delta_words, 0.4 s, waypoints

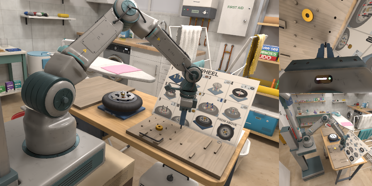R 235 429 834, 0 100 -1, 22 1 98, 9. Base. Camera 482, 4 35 94, 99 -10 0

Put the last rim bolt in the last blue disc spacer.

R left 3 up 22 away 2 tipaway 0 close 8 B500500500
